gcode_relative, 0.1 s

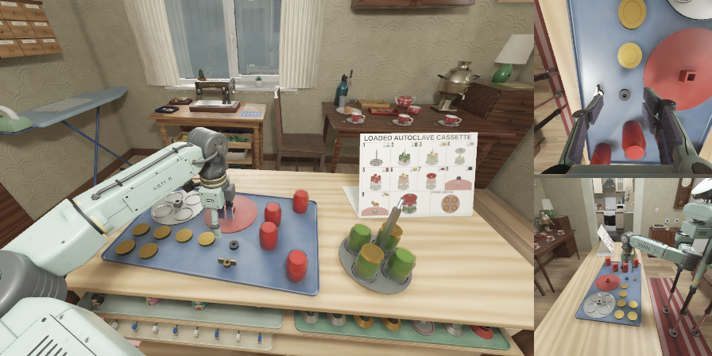R 660 166 107, -1 -1 -100, 100 -7 0, 63. Base. Camera 244 7 560, 82 6 -57, 7 -100 0

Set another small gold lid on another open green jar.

G91 G1 X5.1 Y25.7 Z-9.2 A0.1 B0.0 C-0.5 S62.6
